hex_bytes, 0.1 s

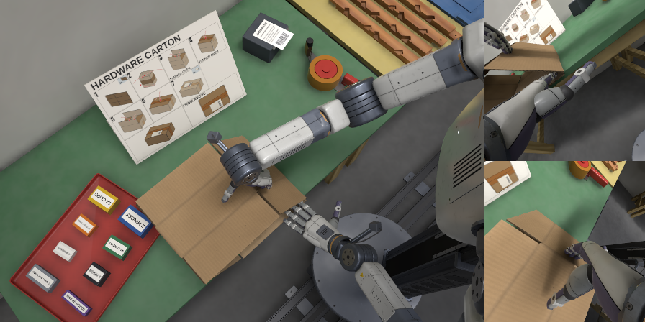R -7 1075 360, -32 91 -28, 68 42 60, 96, tips 15 -12 123, 22 106 124, 4 107 125, -12 107 122, -28 104 102. L 207 1260 290, -10 99 12, 67 16 -73, 76, tips 109 -59 60, 31 -144 96, 8 -156 98, -17 -147 96, -39 -125 84. Base. Camera 2030, 0 93 38, 100 0 0

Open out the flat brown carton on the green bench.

8008008008008008000008008008008008008008008008008008008008008008008008008008008008005A18008008007D980F80A7DD8037F57F880F812800800800800800800
